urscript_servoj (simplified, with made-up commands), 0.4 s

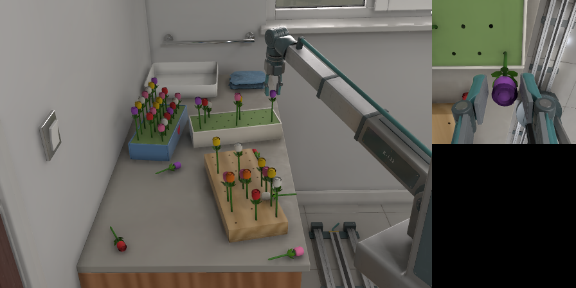R joints 1 106 189 191 -1 -101 -161, 878 -17 207, 10 -1 -100, -34 -94 -2, 34. Torso joints 687. Base. Camera -567 1048 983, 76 -42 -49, -50 -87 -3
servoj([0.0176, 1.8537, 0.189, 0.191, -0.0117, -1.7582, -2.8180])
rq_move(164)
set_torso([0.687])
set_base([0.000, 0.000, 0.0000])

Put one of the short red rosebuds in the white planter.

servoj([-0.0087, 1.8906, 0.189, 0.191, 0.0125, -1.8576, -2.7845])
